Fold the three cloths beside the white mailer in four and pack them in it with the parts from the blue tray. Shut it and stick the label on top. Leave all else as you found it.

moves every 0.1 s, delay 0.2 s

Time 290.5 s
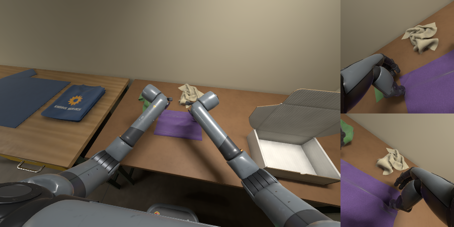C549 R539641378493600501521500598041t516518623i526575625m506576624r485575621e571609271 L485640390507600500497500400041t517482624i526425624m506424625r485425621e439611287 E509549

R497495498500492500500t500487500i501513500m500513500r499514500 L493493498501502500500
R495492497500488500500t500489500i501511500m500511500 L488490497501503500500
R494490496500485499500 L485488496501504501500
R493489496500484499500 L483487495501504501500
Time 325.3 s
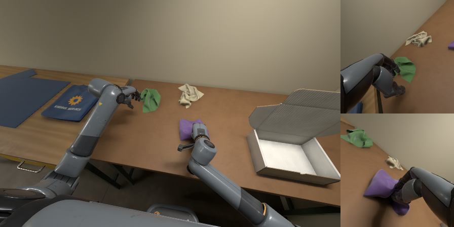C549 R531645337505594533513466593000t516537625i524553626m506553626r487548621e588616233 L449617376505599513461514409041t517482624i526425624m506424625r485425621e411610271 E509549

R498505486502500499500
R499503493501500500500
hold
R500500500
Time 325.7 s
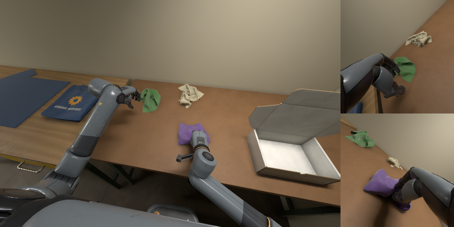C549 R530647331505593537513463592000t516537625i524553626m506553626r487548621e588616227 L449617376505599513461514409041t517482624i526425624m506424625r485425621e411610271 E509549

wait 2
R500500499501500500500t505533486i498481492m500490495r500501500
R500500499502500500500t503519492i500494497m500499497r499508501
R500501498504500499500t501495499i501511500m500511500r498520501
R500501498504500499500t501481499i502521499m500520499r498524500
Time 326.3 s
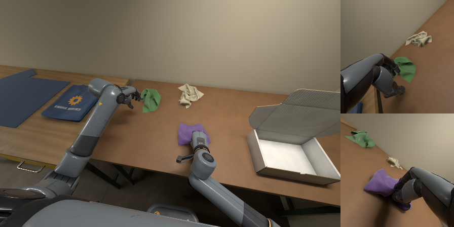C549 R530647331505592538513462591000t516537625i524554626m506554626r487550621e588616227 L449617376505599513461514409041t517482624i526425624m506424625r485425621e411610271 E509549

R500501498504500499500t501477499m500519499r499515499
R500501497505500499500t500485500i501513499m500512499r499509499
R500501497505500500500m500504500
R500500498505500500500i500501500r500503500
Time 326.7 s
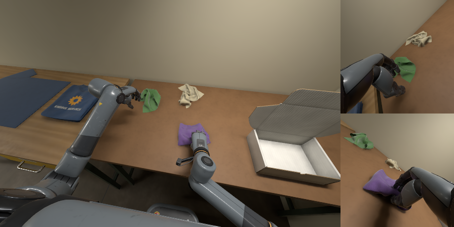C549 R531647331507590543513456589036t517520624i526573625m506573624r485572621e589616224 L449617376505599513461514409041t517482624i526425624m506424625r485425621e411610271 E509549

R500501498505500499500t500501500
R499501497504499499500
R499501498503499500500
R500500499503500500500
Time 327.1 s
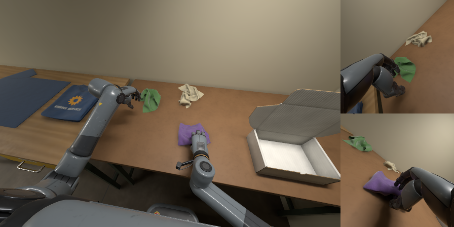C549 R530647330507586550512450586041t517518624i526575625m506575625r485575621e589616222 L449617376505599513461514409041t517482624i526425624m506424625r485425621e411610271 E509549

hold
hold
hold
R499498493e504498498
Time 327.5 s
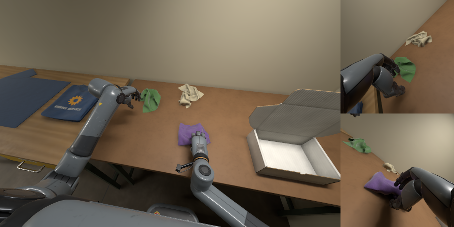C549 R530647329507585553512447584040t517519624i526575625m506575625r485575621e589615222 L449617376505599513461514409041t517482624i526425624m506424625r485425621e411610271 E509549

R498496486
R498493481
R497490479
R498487484498498500500
